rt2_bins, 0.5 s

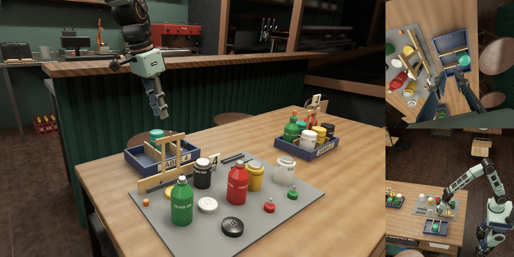R 529 146 194, 27 0 -96, -1 100 0, 26. Base. Camera 181 -465 416, 57 73 -37, 79 -61 2

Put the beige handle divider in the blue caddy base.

0 105 52 144 128 172 118 208 128 128 128
